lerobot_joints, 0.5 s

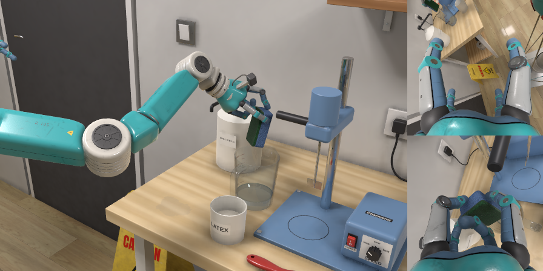R joints 46 65 -13 72 -150 73 40, 606 -670 256, 59 -54 -60, -47 37 -80, 0, tips 0 -25 123, 33 0 125, 0 -17 79, -33 0 125. L joints 67 49 -29 134 -89 73 -69, 330 42 326, 16 -76 -63, -97 -24 3, 126, tips 0 73 123, 73 0 123, 0 -73 123, -73 0 123. Torso joints 475. Camera -337 -1158 688, 74 52 -43, 58 -81 1
{"right_j1.pos": 45.6, "right_j2.pos": 65.4, "right_j3.pos": -13.0, "right_j4.pos": 71.9, "right_j5.pos": -150.3, "right_j6.pos": 73.3, "right_j7.pos": 39.8, "right_grip.pos": 0, "right_thumb_x.pos": 0.0, "right_thumb_y.pos": -24.9, "right_thumb_z.pos": 123.1, "right_index_x.pos": 32.8, "right_index_y.pos": 0.0, "right_index_z.pos": 125.3, "right_middle_x.pos": 0.0, "right_middle_y.pos": -17.0, "right_middle_z.pos": 78.8, "right_ring_x.pos": -32.8, "right_ring_y.pos": 0.0, "right_ring_z.pos": 125.3, "left_j1.pos": 67.2, "left_j2.pos": 48.8, "left_j3.pos": -28.6, "left_j4.pos": 134.3, "left_j5.pos": -89.3, "left_j6.pos": 72.8, "left_j7.pos": -68.9, "left_grip.pos": 100, "left_thumb_x.pos": 0.0, "left_thumb_y.pos": 72.7, "left_thumb_z.pos": 123.1, "left_index_x.pos": 72.8, "left_index_y.pos": 0.0, "left_index_z.pos": 123.1, "left_middle_x.pos": 0.0, "left_middle_y.pos": -72.8, "left_middle_z.pos": 123.1, "left_ring_x.pos": -72.8, "left_ring_y.pos": 0.0, "left_ring_z.pos": 123.1, "t1.pos": 474.6}

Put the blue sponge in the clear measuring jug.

{"right_j1.pos": 45.8, "right_j2.pos": 64.8, "right_j3.pos": -13.0, "right_j4.pos": 70.4, "right_j5.pos": -151.3, "right_j6.pos": 72.3, "right_j7.pos": 41.2, "right_grip.pos": 0, "right_thumb_x.pos": 0.0, "right_thumb_y.pos": -24.8, "right_thumb_z.pos": 123.1, "right_index_x.pos": 29.6, "right_index_y.pos": 0.0, "right_index_z.pos": 124.7, "right_middle_x.pos": 0.0, "right_middle_y.pos": -16.9, "right_middle_z.pos": 78.8, "right_ring_x.pos": -29.6, "right_ring_y.pos": 0.0, "right_ring_z.pos": 124.7, "left_j1.pos": 67.2, "left_j2.pos": 48.8, "left_j3.pos": -28.7, "left_j4.pos": 134.3, "left_j5.pos": -89.3, "left_j6.pos": 72.8, "left_j7.pos": -68.9, "left_grip.pos": 100, "left_thumb_x.pos": 0.0, "left_thumb_y.pos": 72.7, "left_thumb_z.pos": 123.1, "left_index_x.pos": 72.8, "left_index_y.pos": 0.0, "left_index_z.pos": 123.1, "left_middle_x.pos": 0.0, "left_middle_y.pos": -72.8, "left_middle_z.pos": 123.1, "left_ring_x.pos": -72.8, "left_ring_y.pos": 0.0, "left_ring_z.pos": 123.1, "t1.pos": 474.7}
